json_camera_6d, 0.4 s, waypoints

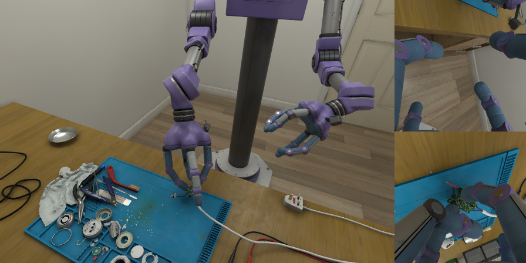R -18 147 656, 9 98 15, 18 13 -97, 65, tips 0 26 144, 17 -2 179, 0 110 179, -18 1 179. L 253 23 737, -88 46 14, -39 -52 -76, 155, tips 0 65 179, 44 0 179, 0 -110 179, -45 0 179. Camera 1297, 2 -81 -59
{"right": {"position": [-0.018, 0.147, 0.656], "rotation": [0.979, -0.118, 0.167, 0.183, 0.133, -0.974], "gripper": 0.065, "thumb": [0.000, 0.026, 0.144], "index": [0.017, -0.002, 0.179], "middle": [0.000, 0.110, 0.179], "ring": [-0.018, 0.001, 0.179]}, "left": {"position": [0.253, 0.023, 0.737], "rotation": [0.279, 0.723, -0.632, -0.390, -0.516, -0.762], "gripper": 0.155, "thumb": [0.000, 0.065, 0.179], "index": [0.044, 0.000, 0.179], "middle": [0.000, -0.110, 0.179], "ring": [-0.045, 0.000, 0.179]}}

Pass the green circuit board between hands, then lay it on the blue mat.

{"right": {"position": [-0.020, 0.160, 0.660], "rotation": [0.980, -0.116, 0.163, 0.176, 0.115, -0.978], "gripper": 0.065, "thumb": [0.000, 0.026, 0.144], "index": [0.002, 0.000, 0.170], "middle": [0.000, 0.110, 0.179], "ring": [-0.003, 0.000, 0.171]}, "left": {"position": [0.267, 0.010, 0.739], "rotation": [0.271, 0.724, -0.634, -0.393, -0.518, -0.760], "gripper": 0.155, "thumb": [0.000, 0.065, 0.179], "index": [0.044, 0.000, 0.179], "middle": [0.000, -0.110, 0.179], "ring": [-0.045, 0.000, 0.179]}}
